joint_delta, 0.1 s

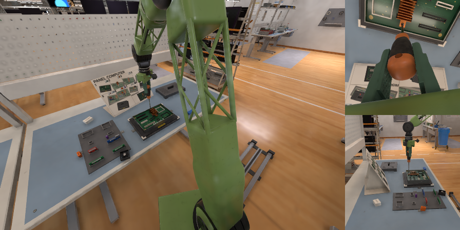R joints -19 23 102 0 54 -40, 739 235 212, 0 0 -100, -86 51 0, 31. Torso joints 550. Base. Camera 23 181 618, 74 -12 -66, -16 -99 0

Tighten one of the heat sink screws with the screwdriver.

R499500499498503297491 B500500500
